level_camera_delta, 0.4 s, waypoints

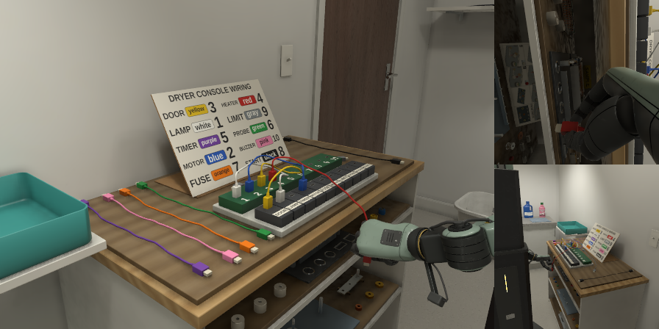R 284 506 836, 7 64 76, -93 -23 28, 3, tips 19 40 148, 21 70 149, 8 54 77, -13 51 68. Base. Camera 1267, 0 32 95, 100 0 0

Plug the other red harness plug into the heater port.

R509358501461487480497t505532487i506471487m500500500r500500501 B500500500
